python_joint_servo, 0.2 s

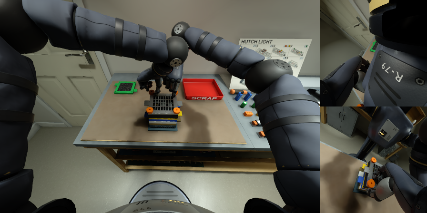R joints 97 16 -85 65 130 -113 -105, 499 -66 155, -1 1 -100, -96 26 1, 21, tips 16 21 124, 15 71 125, 7 44 68, -10 42 59, -22 39 54. L joints 123 8 -110 97 95 -99 134, 503 36 155, 0 0 -100, -59 -81 0, 21, tips 14 -22 124, 15 -72 126, 7 -44 68, -10 -42 59, -22 -41 54. Torso joints 615. Base. Head 0 48. Camera 129 0 465, 67 0 -74, 0 -100 0
right.servo_j([1.694, 0.284, -1.475, 1.133, 2.262, -1.968, -1.833])
right.gripper.move(0.021)
right.move_thumb(0.016, 0.021, 0.124)
right.move_index(0.015, 0.071, 0.125)
right.move_middle(0.007, 0.044, 0.068)
right.move_ring(-0.010, 0.042, 0.059)
right.move_little(-0.022, 0.039, 0.054)
left.servo_j([2.145, 0.137, -1.927, 1.689, 1.660, -1.729, 2.340])
left.gripper.move(0.021)
left.move_thumb(0.014, -0.022, 0.124)
left.move_index(0.015, -0.072, 0.126)
left.move_middle(0.007, -0.044, 0.068)
left.move_ring(-0.010, -0.042, 0.059)
left.move_little(-0.022, -0.041, 0.054)
torso.move(0.615)
base.move(0.000, 0.000, 0.000)
head.move(-0.002, 0.837)

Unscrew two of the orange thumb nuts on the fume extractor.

right.servo_j([1.694, 0.284, -1.476, 1.133, 2.261, -1.969, -1.832])
right.gripper.move(0.022)
right.move_thumb(0.015, 0.022, 0.125)
right.move_index(0.015, 0.072, 0.125)
right.move_middle(0.007, 0.044, 0.073)
right.move_ring(-0.010, 0.039, 0.063)
right.move_little(-0.021, 0.040, 0.057)
left.gripper.move(0.022)
left.move_thumb(0.015, -0.021, 0.124)
left.move_middle(0.006, -0.044, 0.073)
left.move_ring(-0.010, -0.041, 0.065)
left.move_little(-0.021, -0.039, 0.059)
head.move(-0.003, 0.837)
